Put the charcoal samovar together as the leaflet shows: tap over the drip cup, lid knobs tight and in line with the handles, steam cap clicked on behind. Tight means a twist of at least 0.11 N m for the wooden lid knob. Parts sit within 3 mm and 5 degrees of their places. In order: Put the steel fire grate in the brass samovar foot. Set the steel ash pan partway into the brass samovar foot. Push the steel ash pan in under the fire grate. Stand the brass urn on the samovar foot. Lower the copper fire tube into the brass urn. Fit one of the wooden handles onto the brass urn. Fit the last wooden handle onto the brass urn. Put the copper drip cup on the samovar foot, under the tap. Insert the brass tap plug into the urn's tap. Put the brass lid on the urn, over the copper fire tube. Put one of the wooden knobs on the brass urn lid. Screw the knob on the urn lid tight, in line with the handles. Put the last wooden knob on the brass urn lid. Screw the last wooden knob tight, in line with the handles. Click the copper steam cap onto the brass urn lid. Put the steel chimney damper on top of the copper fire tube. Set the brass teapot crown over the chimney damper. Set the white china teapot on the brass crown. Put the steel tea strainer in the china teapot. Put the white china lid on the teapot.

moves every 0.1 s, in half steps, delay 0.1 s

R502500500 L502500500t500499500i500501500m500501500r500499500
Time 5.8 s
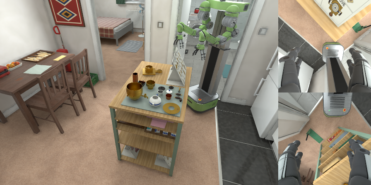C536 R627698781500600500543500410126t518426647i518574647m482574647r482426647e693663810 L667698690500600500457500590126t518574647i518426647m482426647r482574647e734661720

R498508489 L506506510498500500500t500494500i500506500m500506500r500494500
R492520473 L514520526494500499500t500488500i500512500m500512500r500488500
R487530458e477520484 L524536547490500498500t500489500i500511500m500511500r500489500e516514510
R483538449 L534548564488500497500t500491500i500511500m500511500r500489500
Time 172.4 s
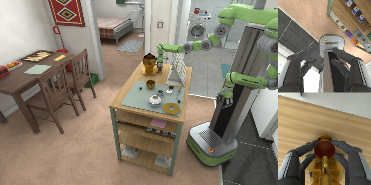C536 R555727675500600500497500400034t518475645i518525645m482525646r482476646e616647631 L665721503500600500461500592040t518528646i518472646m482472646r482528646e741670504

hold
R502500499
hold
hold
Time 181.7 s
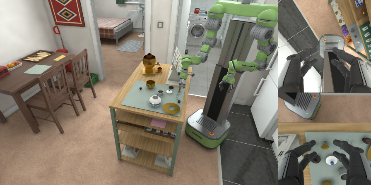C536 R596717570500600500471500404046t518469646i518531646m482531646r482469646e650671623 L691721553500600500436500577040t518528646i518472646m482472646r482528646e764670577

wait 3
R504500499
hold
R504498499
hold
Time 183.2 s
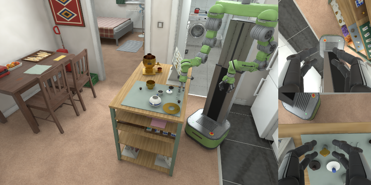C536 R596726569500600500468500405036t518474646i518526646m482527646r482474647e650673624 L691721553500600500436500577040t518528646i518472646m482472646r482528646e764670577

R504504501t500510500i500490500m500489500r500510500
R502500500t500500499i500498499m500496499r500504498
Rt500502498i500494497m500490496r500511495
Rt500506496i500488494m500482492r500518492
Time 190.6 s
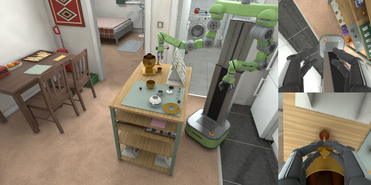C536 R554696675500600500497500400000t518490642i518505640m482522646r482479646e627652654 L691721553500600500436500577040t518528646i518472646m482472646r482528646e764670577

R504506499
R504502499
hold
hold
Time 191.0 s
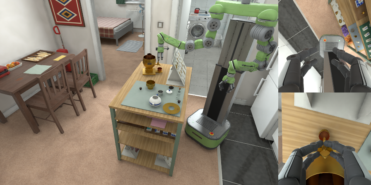C536 R554697675500600499497499400000t518490642i518505640m482522646r482479646e627652654 L691721553500600500436500577040t518528646i518472646m482472646r482528646e764670577

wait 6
R504506501
R502514500
R502516500
R502512500
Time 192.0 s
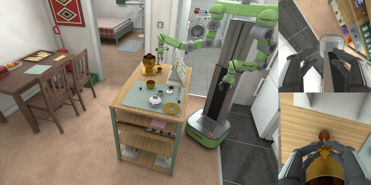C536 R554699675500600499497499400000t518490642i518505640m482522646r482479646e627653654 L691721553500600500436500577040t518528646i518472646m482472646r482528646e764670577

R504508499
hold
hold
hold
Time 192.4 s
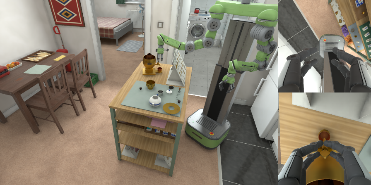C536 R554701675500600499497499400000t518490642i518505640m482522646r482479646e627654654 L691721553500600500436500577040t518528646i518472646m482472646r482528646e764670577

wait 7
Rt500499500i500501500m500483494r500517493
Rt500494502i500507503m500490497r500510497
Rt500486504i500518506m500501500r500498500
Rt500483504i500522506m500507501r500492501
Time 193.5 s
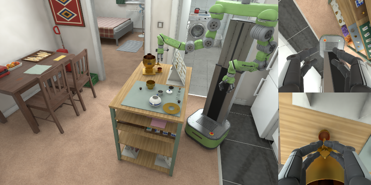C536 R554701675500600499497499400003t518488643i518507641m482522646r482479646e627654654 L691721553500600500436500577040t518528646i518472646m482472646r482528646e764670577

Rt500487502i500517503m500508500r500492500
Rr500493501
R504498501m500503500r500497500
hold
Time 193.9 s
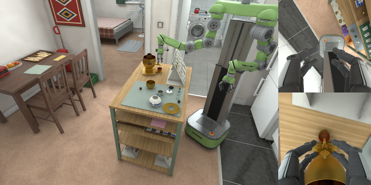C536 R554701675500600499497499400043t518471647i518529647m482530646r482470647e627654654 L691721553500600500436500577040t518528646i518472646m482472646r482528646e764670577

R504492501r500501500
R504472499
R503452497t500496500i500504500m500504500r500496500
R499440487502494500500t500490500i500510500m500509500r500490500
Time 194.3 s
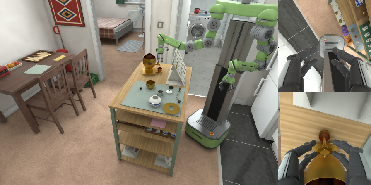C536 R554699675500600499497499400044t518470646i518530647m482530646r482470647e627653654 L691721553500600500436500577040t518528646i518472646m482472646r482528646e764670577

R490440471502482500500t500486500i500515500m500514500r500485500
R478444445504466501500t500483500i500517500m500517500r500483500
R467454424506456501500t500483500i500518500m500518500r500482500
R459468412504448501500t500483500i500518500m500518500r500482500
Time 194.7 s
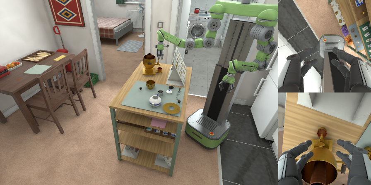C536 R550686667499600501513501401078t518452647i518547647m482546647r482454647e623645650 L691721553500600500436500577040t518528646i518472646m482472646r482528646e764670577

R456484409504446501500t500485500i500518500m500518500r500482500
R455500411502446500500t500483500i500518500m500518500r500482500
R453510413502444500500t500483498i500517497m500518497r500483497
R453520415500444502500t500484494i500517493m500517493r500483493
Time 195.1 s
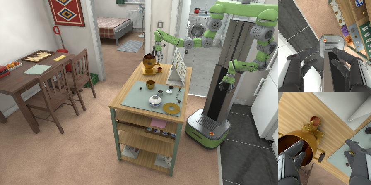C536 R542684651499600503545504411119t518433647i518568647m482567647r482432647e618642645 L691721553500600500436500577040t518528646i518472646m482472646r482528646e764670577

R452530417498444501500t500485491i500515491m500515491r500485491
R451540420498446501500
R450544426498446501500t500494497
R451552429496446499500t500498499m500502499
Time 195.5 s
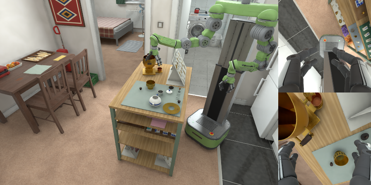C536 R530691632499600502579503439126t518413638i518587639m482587638r482413639e606639636 L691721553500600500436500577040t518528646i518472646m482472646r482528646e765670577

R454554435496448499500
R460548445498456501500
R468540455498464501500
R477530468498474501500
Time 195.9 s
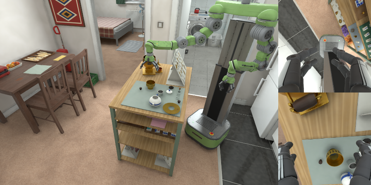C536 R521701620501600501594500467126t518412638i518588638m482588638r482412638e598634631 L691721553500600500436500577040t518528646i518472646m482472646r482528646e765670577

R487518478498482501500
R496508491
hold
R506498501500500502500
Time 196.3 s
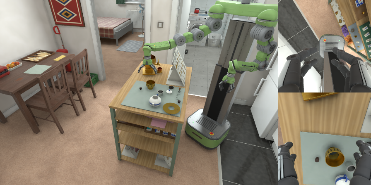C536 R516705615501600500598499481126t518412638i518588638m482588638r482412638e591627628 L691721553500600500436500577040t518528646i518472646m482472646r482528646e765670577

R508496502
hold
hold
B502501502
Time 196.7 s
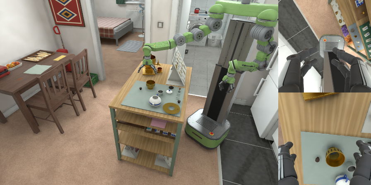C536 R516706615501600500598499481126t518412638i518588638m482588638r482412638e591628628 L691721553500600500436500577040t518528646i518472646m482472646r482528646e765670577

B509503510
B521507524
B534511538
B542514547
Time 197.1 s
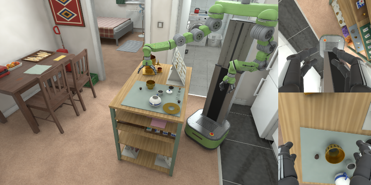C536 R515705607500600499599499484126t518412638i518588638m482588638r482412638e589628621 L692721550500600499434500575040t518528646i518472646m482472646r482528646e764670575

B545515550
B541514546
B532512536
B518508522
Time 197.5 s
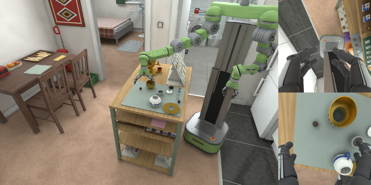C536 R506707561501600501600499497126t518412638i518588638m482588638r482412638e581628588 L690721529500600501424500565040t518528646i518472646m482472646r482528646e760670568

R529484525
R529488525
R524492520
hold
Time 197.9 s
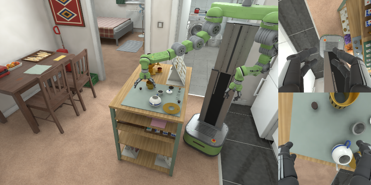C536 R509705552500600500600500501126t518412638i518588638m482588638r482412638e582631580 L693721526500600500422500562040t518528646i518472646m482472646r482528646e761669565

hold
hold
R511498496
R513496505
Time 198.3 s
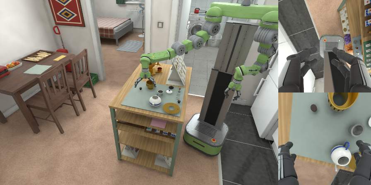C536 R508706550501600500600499501126t518412638i518588638m482588638r482412638e582631580 L692721525500600500422500562040t518528646i518472646m482472646r482528646e760670565

hold
hold
R530502495500488502500
R547510474500472502500
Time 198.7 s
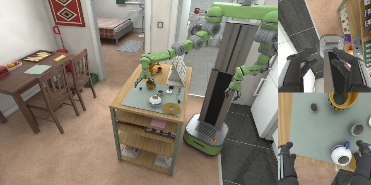C536 R509705551500600500600500501126t518412638i518588638m482588638r482412638e583632580 L692721526500600500422500562040t518528646i518472646m482472646r482528646e760669565

R568518455501456502500
R581520445501446502500
R590524443500442500500
R590524443500440500500
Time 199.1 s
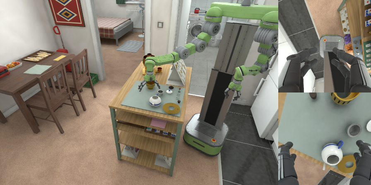C536 R519709543499600500596501528126t518412638i518588638m482588638r482412638e592640578 L692721525500600500422500562040t518528646i518472646m482472646r482528646e760670565

R590526443500440500500
R590528441500440502500
R586530440500440500500
R585532438500440500500
